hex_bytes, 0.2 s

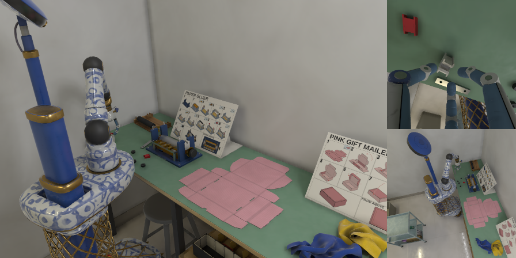R -546 847 1796, 0 100 0, 60 -1 -80, 37, tips 0 -38 147, 18 11 147, -18 10 147. Base. Camera 915, -2 43 90, 100 6 0

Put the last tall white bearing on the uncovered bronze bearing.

8187E5869800800800BCA800800800800800800800800800800800800
